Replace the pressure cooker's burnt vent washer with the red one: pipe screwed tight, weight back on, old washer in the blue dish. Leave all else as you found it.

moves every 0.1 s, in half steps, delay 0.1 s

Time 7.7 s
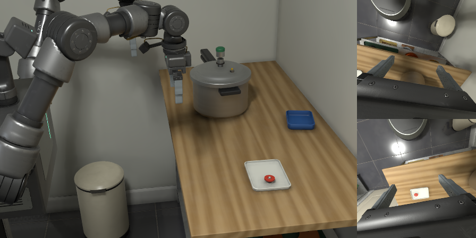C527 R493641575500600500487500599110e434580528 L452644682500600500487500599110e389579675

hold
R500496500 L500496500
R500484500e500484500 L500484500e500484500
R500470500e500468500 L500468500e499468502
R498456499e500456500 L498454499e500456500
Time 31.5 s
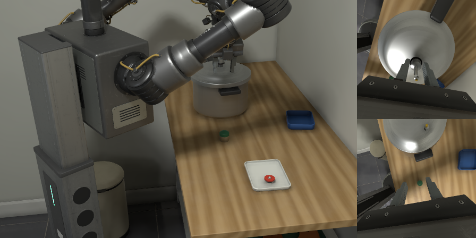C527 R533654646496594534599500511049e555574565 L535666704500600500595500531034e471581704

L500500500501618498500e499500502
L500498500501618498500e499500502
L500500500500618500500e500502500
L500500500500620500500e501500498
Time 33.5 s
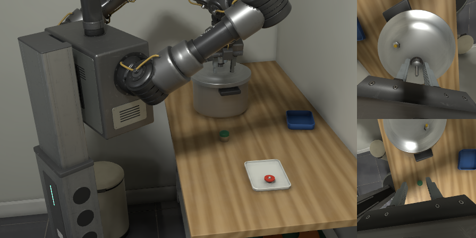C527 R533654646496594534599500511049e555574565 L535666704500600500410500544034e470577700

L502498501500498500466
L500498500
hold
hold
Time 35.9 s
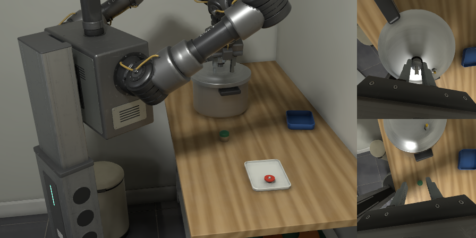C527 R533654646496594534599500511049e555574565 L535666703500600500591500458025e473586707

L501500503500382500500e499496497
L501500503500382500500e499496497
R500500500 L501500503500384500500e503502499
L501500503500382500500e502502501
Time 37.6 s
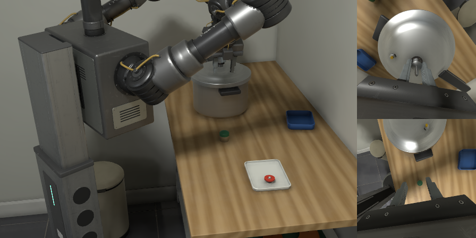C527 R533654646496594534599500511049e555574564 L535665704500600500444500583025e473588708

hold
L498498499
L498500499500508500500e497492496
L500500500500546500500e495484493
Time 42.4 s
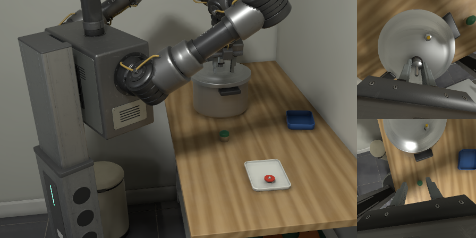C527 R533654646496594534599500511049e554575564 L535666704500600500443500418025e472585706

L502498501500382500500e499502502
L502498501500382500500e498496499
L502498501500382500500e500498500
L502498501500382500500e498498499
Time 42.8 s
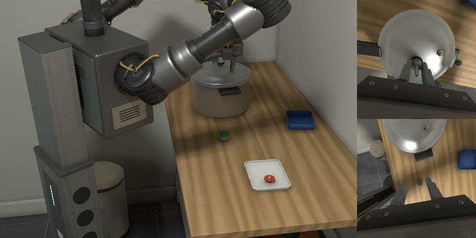C527 R533654646496594534599500511049e555574564 L535666704500600500522500402025e473586707

L502498501500384500500e498498499
L501498503500382500500e500500500
L501498503500382500500e502502501
L501498503500382500500e500500500
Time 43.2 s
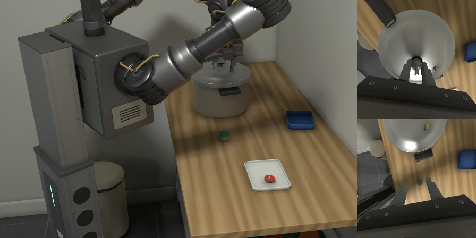C527 R533654646496594534599500511049e555574564 L535666703500600500586500449025e473586707

L501498503500382500500e499496497
L501498503500382500500e499496497
L501498503500382500500e501498498
L501498503500382500500e500500500
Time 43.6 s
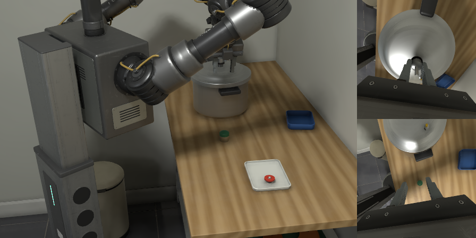C527 R533654646496594534599500511049e555574564 L535665703500600500596500528025e472586707

L501498503500382500500e500500500
L499498502500382500500e500498500
L499496502500382500500e500500500
L499496502500384500500e499498497
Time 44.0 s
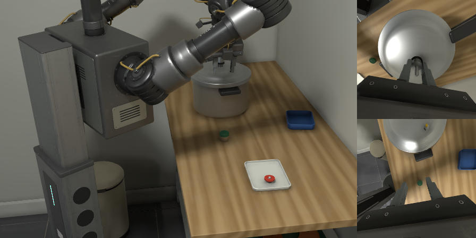C527 R533654646496594534599500511049e555574564 L535665704500600500544500590025e473586707

L499494502500382500500e499496497
L499494502500380500500e501498498
L499494502500388500500e500502500
L499494502500428500500
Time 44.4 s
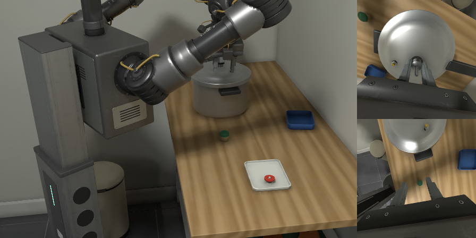C527 R534654646496594534599500511049e555574564 L535665704500600500465500594025e473586707

L499494502500470500500
hold
hold
L498494499500500500510
L498494499500500500509
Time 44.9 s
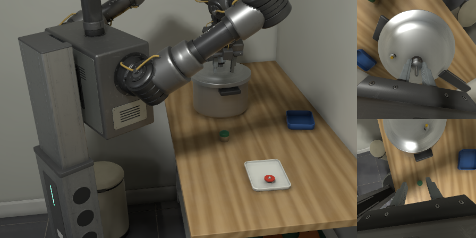C527 R534654646496594534599500511049e554575564 L535665704500600500445500583025e473587707

hold
hold
L500500500500508500500
L500500500500546500500
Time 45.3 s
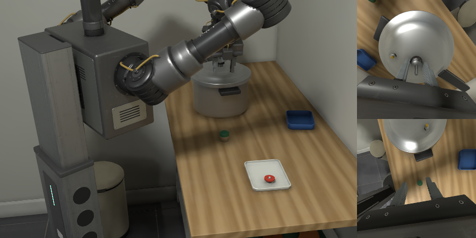C527 R533654646496594534599500511049e554575564 L535664704500600500445500583034e473586707

L500500500500588500500
L500500500500612500500e493474487
L498500499500618500500
L498500499500620500500
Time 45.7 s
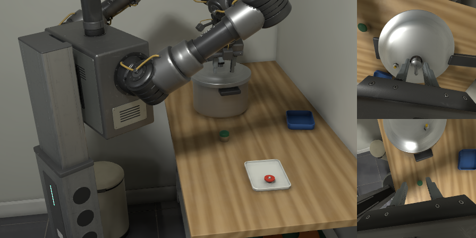C527 R533654646496594534599500511049e555575564 L535665704500600500501500600034e472584706

L498500499500620500500e497488492
L500500500500618500500
L500500500500618500500e498498499
L500500500500618500500e501504503
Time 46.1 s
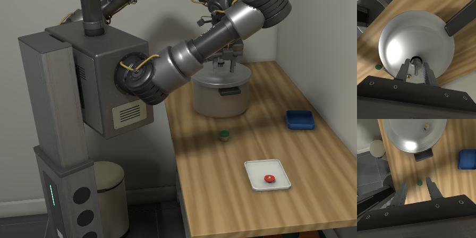C527 R533654646496594534599500511049e555574564 L535665704500600500575500566034e471580704

L499500502500616500500e500504504
L499500502500618500500
L500500500500618500500e498498499
L501500498501616498500e499502502
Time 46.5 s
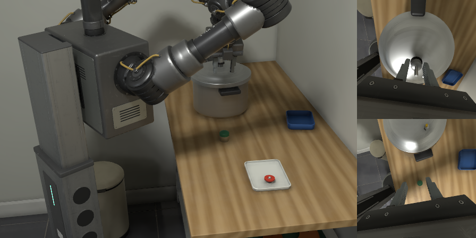C527 R533654646496594534599500511049e555574564 L535665704500600500600500490034e471580704

L500500500501618498500e500504504
L499500502500618500500e499500502
L500500500500618500500e500500500
L500500500500618500500e500502500
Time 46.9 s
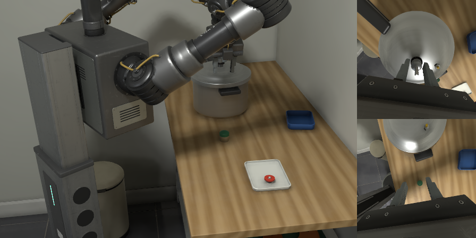C527 R533653646496594534599500511049e555574564 L535665704500600500561500421034e471580704

L498500499500618500500e500500500
L500500500500618500500e500498500
L500500500500618500500e500498500
L500500500500618500500e500500500
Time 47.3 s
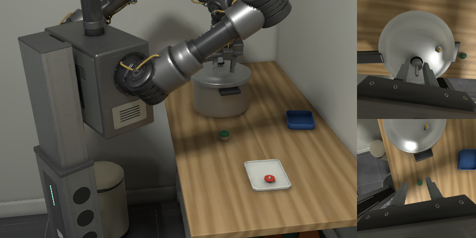C527 R533654646496594534599500511049e555574564 L535665704500600500483500401034e471580704

L500500500500618500500e499502502
L500500500500616500500e498500499
L500500500500618500500e499502502
L498500499500618500500
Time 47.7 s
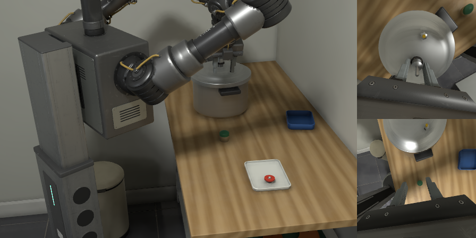C527 R533654646496594534599500511049e555574564 L535665704500600500416500445034e471580704

L500500500500618500500
L500500500500618500500
L498500499500610500500
L498500499500572500500
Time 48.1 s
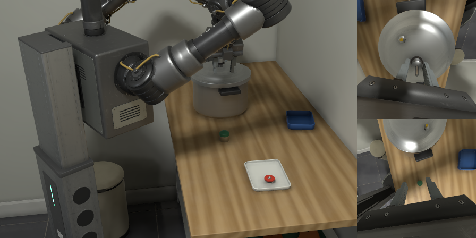C527 R533654646496594534599500511049e555574565 L535665704500600500403500524034e470578701

hold
hold
L499500502500500500466
hold
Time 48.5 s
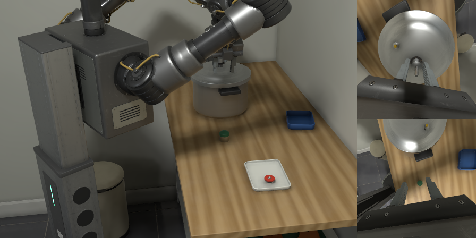C527 R533654646496594534599500511049e555574565 L535665704500600500411500545034e470576700

L500498500
hold
L500498500500492500500
L500498500500454500500e502514514
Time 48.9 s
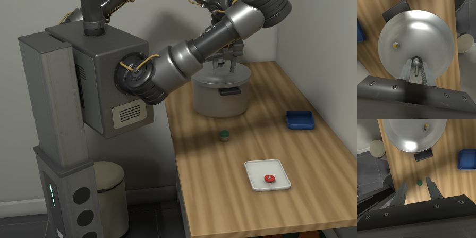C527 R533654646496594534599500511049e555574564 L535665704500600500410500544026e470576700

L500498500500412500500
L500498500500388500500
L500498500500382500500
L500498500500382500500
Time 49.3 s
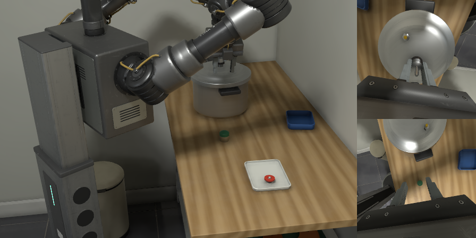C527 R533654646496594534599500511049e555574564 L535665704500600500401500486025e471579703

L500498500500382500500
L500498500500384500500
L500498500500382500500
L502498501500382500500e504514506
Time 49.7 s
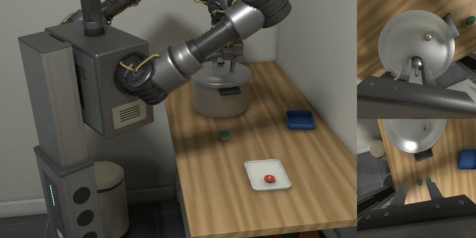C527 R533654646496594534599500511049e555574564 L535665704500600500443500418025e472584706

L502498501500382500500e500502500
L502498501500382500500e499498497
L502498501500382500500e499496497
L502498501500382500500e498498499
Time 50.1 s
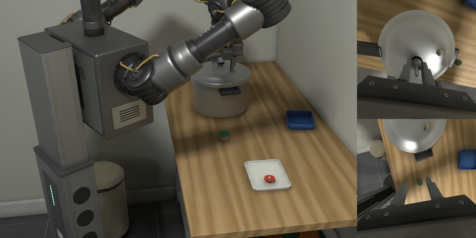C527 R533654646496594534599500511049e555574564 L535665704500600500522500402025e472586707

L502498501500384500500e500500500
L501498503500382500500e501500498
L501498503500382500500e498498499
L501498503500382500500e500500500
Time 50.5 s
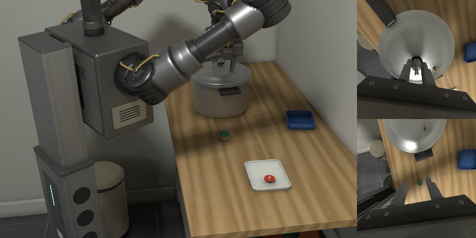C527 R533654646496594534599500511049e555574564 L535665704500600500586500449025e472586707

L501498503500382500500e501498498
L501498503500384500500e499498497
L501498503500382500500e499496497
L501498503500382500500e498498499
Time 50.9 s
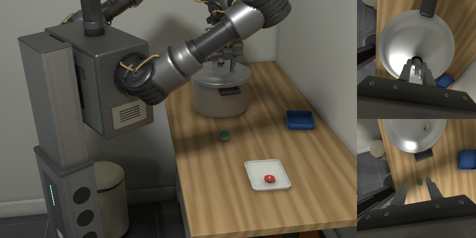C527 R533654646496594534599500511049e555575564 L535665704500600500596500529025e473586707

L499498502500382500500e500500500
L499498502500384500500e500500500
L499496502500384500500e500498500
L499496502500382500500e499494497
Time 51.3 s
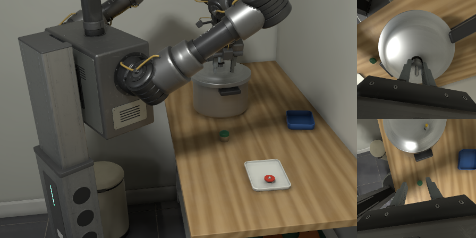C527 R534654646496594534599500511049e554575564 L535665704500600500544500590025e472586707

L499496502500382500500e499494497
L499494502500382500500
L499494502500390500500e503510504
L499494502500428500500
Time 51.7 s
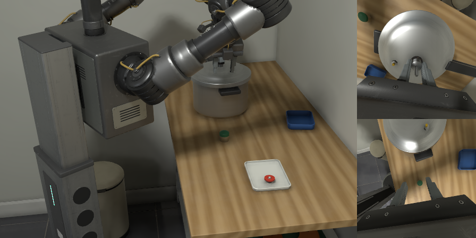C527 R534654646496594534599500511049e555574565 L535665704500600500465500594025e473586707

L499494502500468500500
hold
hold
L500494500500502500510
L500494500500502500509
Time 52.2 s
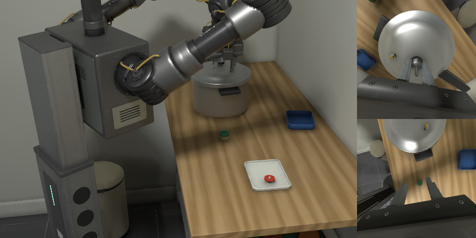C527 R534654646496594534599500511049e555574564 L535665704500600500444500583025e473587708

hold
hold
L498500499500508500500
L500500500500546500500
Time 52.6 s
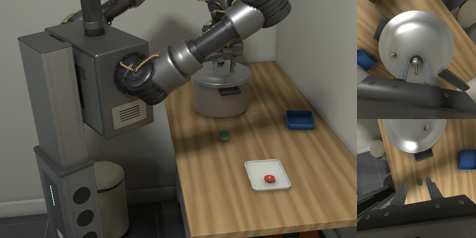C527 R533654646496594534599500511049e555574565 L535664704500600500445500583034e473587707

L500500500500588500500
L498500499500612500500
L498500499500618500500e491472487
L498500499500618500500
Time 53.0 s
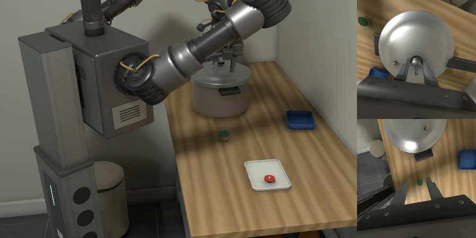C527 R533654646496594534599500511049e555574564 L535664704500600500492500600034e472585706

L500500500500616500500
L500500500500618500500e496490496
L500500500500618500500e498496499
L500500500500616500500e499502502
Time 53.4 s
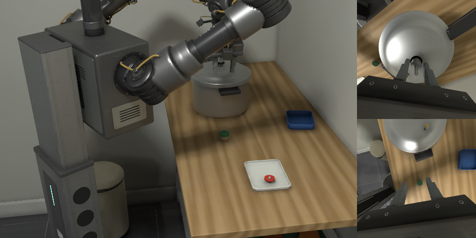C527 R533654646496594534599500511049e555574564 L535664704500600500568500574034e471580704

L499500502500616500500e497500501
L500500500500618500500e497500501
L500500500500618500500e498498499
L500500500500618500500e499500502
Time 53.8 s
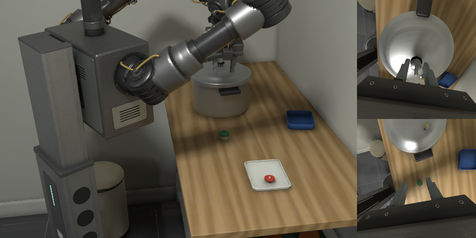C527 R533654646496594534599500511049e555574564 L535664704500600500600500501034e471580704

L500500500500618500500e497498501
L500500500500618500500e499502502
L498500499500618500500
L500500500500618500500e497498501
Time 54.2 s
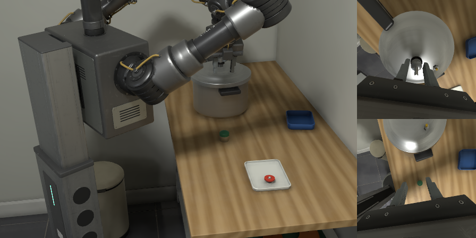C527 R533654646496594534599500511049e555574564 L535665704500600500569500427034e471580704

L500500500501618498500e500502504
L500500500500618500500e500506504
L499500502500616500500e499502502
L500500500500618500500e498498499
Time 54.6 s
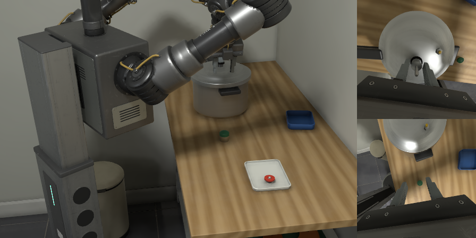C527 R533654646496594534599500511049e555574564 L535665704500600500493500400034e471580704

L498500499500618500500e500498500
L498500499500618500500e500498500
L500500500500618500500e500500500
L500500500500618500500e500502500
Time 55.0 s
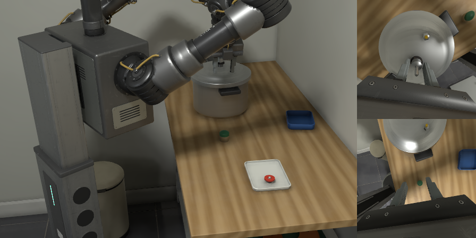C527 R533653646496594534599500511049e555574564 L535665704500600500423500437034e471580704

L500500500500618500500
L500500500500618500500
L500500500500612500500
L498498499500572500500
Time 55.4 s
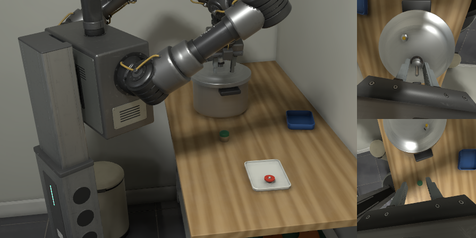C527 R533654646496594534599500511049e555575564 L535665704500600500401500514034e470578702

L498500499500530500500
hold
L500500500500500500466
hold
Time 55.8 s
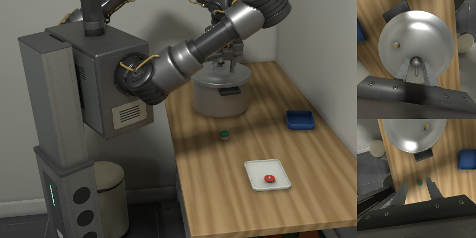C527 R533654646496594534599500511049e555574564 L535665704500600500411500545034e470576701

hold
hold
L500500500500492500500
L500500500500454500500
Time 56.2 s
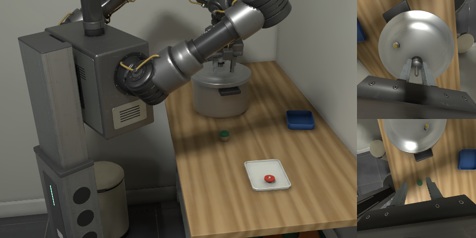C527 R533654646496594534599500511049e555575564 L535665704500600500411500545026e470576701

L500500500500412500500
L500500500500390500500
L500500500500384500500
L500500500500384500500
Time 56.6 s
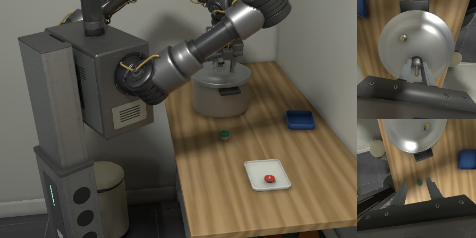C527 R533654646496594534599500511049e555575564 L535665704500600500400500497025e471579703

L500500500500384500500
L500500500500382500500
L500500500500382500500
L500500500500384500500e504512506
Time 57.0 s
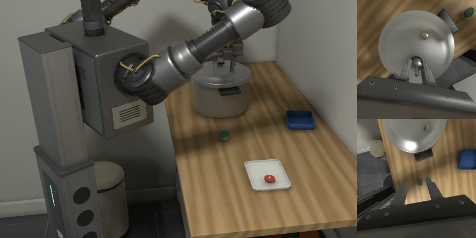C527 R533654646496594534599500511049e555574564 L535665704500600500433500425025e472584706

L500500500500386500500e499502502
L500500500500384500500e500498500
L500500500500382500500e500500500
L500500500500384500500e500500500
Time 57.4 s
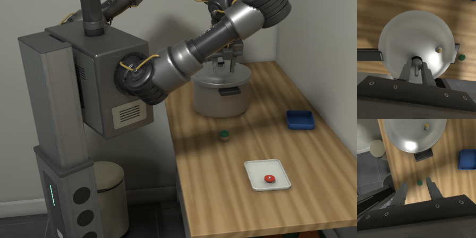C527 R533654646496594534599500511049e555574564 L535665704500600500509500400025e472585707

L500500500500386500500e500500500
L500500500500384500500e500500500
L499500502500384500500e498498499
L499500502500382500500e498498499
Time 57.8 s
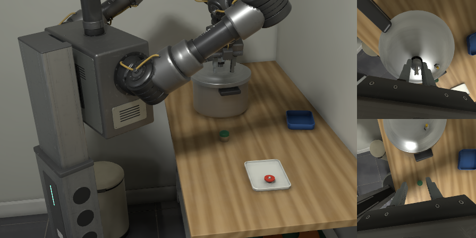C527 R533654646496594534599500511049e555574564 L535665704500600500578500437025e472585707

L499500502500384500500e500498500
L499500502500382500500e499500502
L499500502500382500500e502502501
L499498502500382500500e500500500
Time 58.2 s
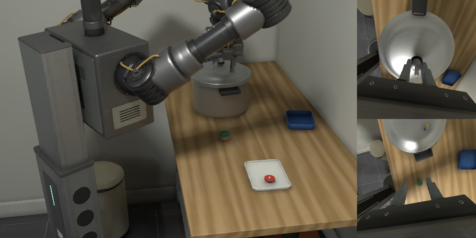C527 R533654646496594534599500511049e555574564 L535665704500600500599500513025e472585707

L499498502500384500500e500500500
L499498502500384500500e500500500
L499498502500384500500e500498500
L499496502500384500500e498496499
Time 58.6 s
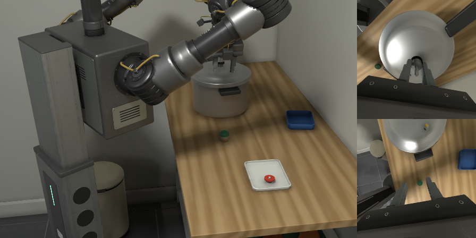C527 R533654646496594534599500511049e555575564 L535665704500600500558500581025e472585707

L499496502500384500500e499496497
L499496502500384500500
L500494500500390500500e500502500
L500494500500420500500
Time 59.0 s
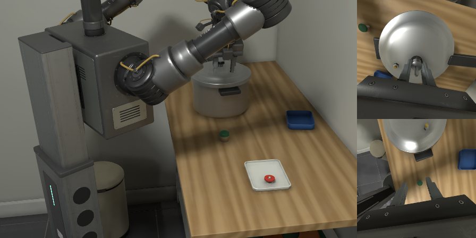C527 R533654646496594534599500511049e555575564 L535664704500600500481500598025e472586707

L500494500500456500500
L500496500500482500500
hold
hold
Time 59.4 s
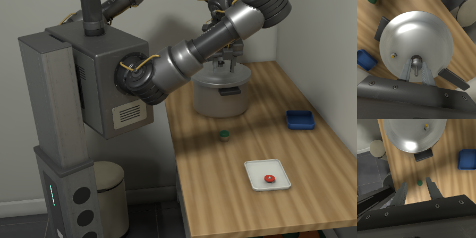C527 R533654646496594534599500511049e555574564 L535663704500600500445500583025e473586707

L498484499
L497470501
L493462501
R500500504 L483464507500504500500e479464501
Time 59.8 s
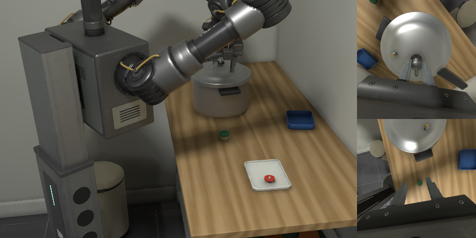C527 R533654646496594534599500511049e555574564 L535661704500600500445500583025e472584706

R500500531 L454474519500510500500e452454534
R500502563 L423484533500516500500e428456567
R499504589 L401492544498518499500e414466586
R499504603 L394492549497520501500
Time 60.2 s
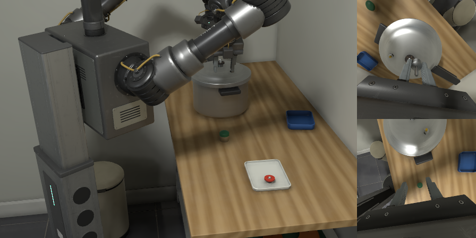C527 R534654652496594534599500511049e554574570 L527655707500600501450499586025e464577712

R500504606 L391494548499520502500
R502504602e476504596 L391496543499522502500
R502504602e470506595 L392496541500522500500
R503504605e466510593 L393496542500522500500
